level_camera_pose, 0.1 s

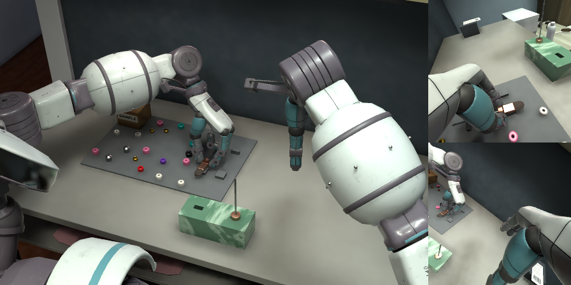R 151 765 992, 0 100 0, 26 0 96, 119, tips 21 -14 152, 30 130 154, 6 130 155. L -46 1042 1271, -20 95 -26, -92 -9 39, 5, tips 21 -39 153, 24 -75 155, 9 -54 86. Base. Camera 1071, -2 61 79, 100 3 0
R538691498500600500526500596119t500500500i500500500m500500500 L489760568480595474408491539005t500500500i500500500m500500500 B500500500

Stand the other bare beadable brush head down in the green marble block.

L489760568480595474408491539000t501485495i502514495m500500497
